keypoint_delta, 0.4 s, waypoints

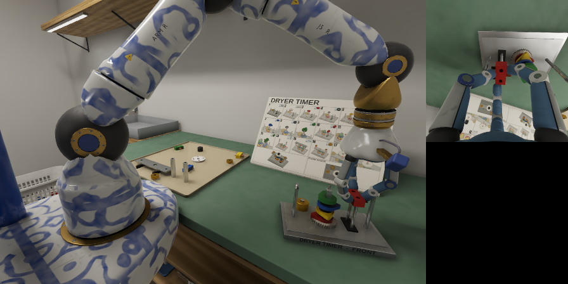R 310 221 365, 10 99 6, -72 3 70, 27, tips 0 -11 147, 24 13 147, -22 13 146. Base. Camera 320, 0 29 96, 100 0 0

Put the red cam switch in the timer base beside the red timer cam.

R500507500490500510512499489t500502499i495497499m502498500 B500500500
